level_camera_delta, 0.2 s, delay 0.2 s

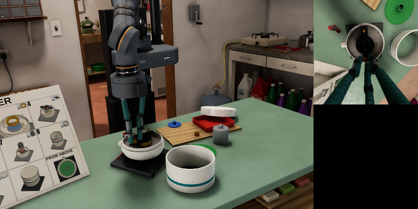R -94 389 822, 0 100 1, 99 0 15, 23. Camera 499, -2 33 94, 100 6 0

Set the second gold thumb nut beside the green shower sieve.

R499500500499532500486
